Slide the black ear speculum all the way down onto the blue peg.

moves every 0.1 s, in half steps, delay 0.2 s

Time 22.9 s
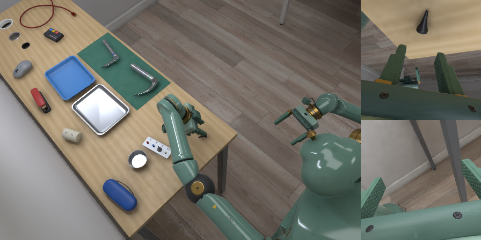C559 R585782392416535458462517591110e692769375 L502754386548587506486500599042e499718315

L502512498500500500490
L502526498
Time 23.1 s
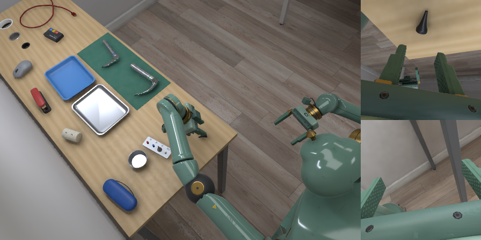C559 R585782392416535458462517591110e692769375 L502754386548588506486500599042e499718315

L504546498
L504556498
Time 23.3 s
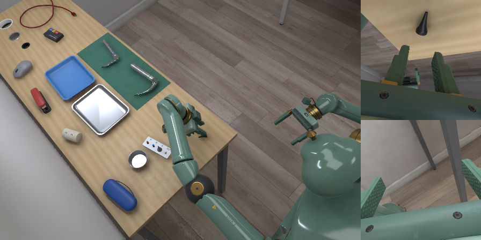C559 R585782392416535458462517591110e692769375 L502756386548588506487500599032e498719314

L504552496500500502500
L502536498
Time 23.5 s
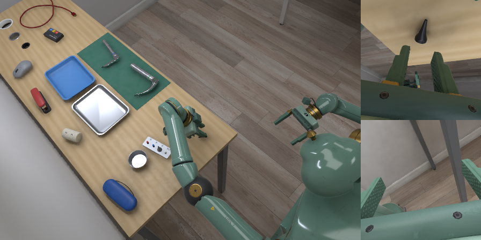C559 R585782392416535458462517591110e692769375 L503763386548588506486500599032e497724313

L500522498
L500514500
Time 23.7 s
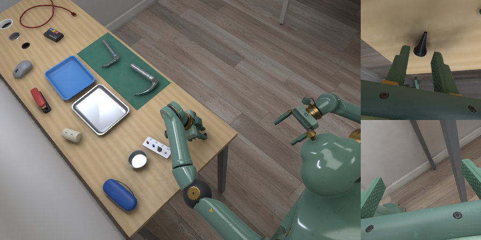C559 R585782392416535458462517591110e692769375 L503766385547588506487500599032e496726313

L500506500
hold
